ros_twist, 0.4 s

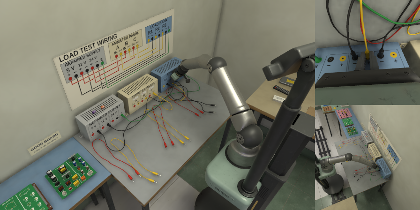R 740 -275 860, 50 0 -87, 0 100 0, 10. Base. Camera -112 799 1868, 51 -54 -67, -73 -68 -1

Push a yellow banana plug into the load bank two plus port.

twist: {linear: {x: -0.002, y: 0.000, z: 0.003}, angular: {x: 0.00, y: 0.00, z: 0.00}}
gripper: {position: 0.026}
cmd_vel: {linear: {x: 0.000, y: 0.000}, angular: {z: 0.000}}
